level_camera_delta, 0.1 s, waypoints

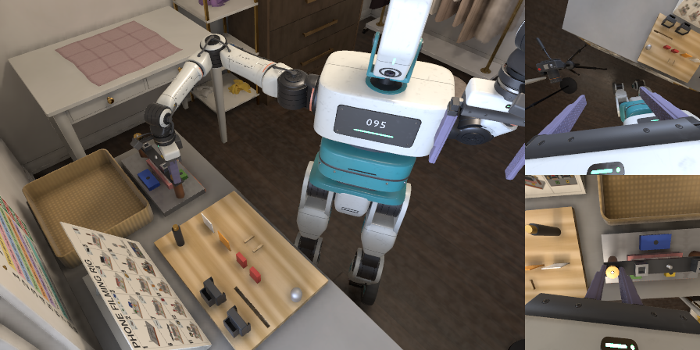R -303 924 824, 0 100 0, -47 0 88, 29. L 398 516 490, 0 100 0, -95 0 32, 128. Base. Camera 1052, -1 75 67, 100 1 0

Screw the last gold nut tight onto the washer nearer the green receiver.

R500500500500534500494 L500500500 B500500500
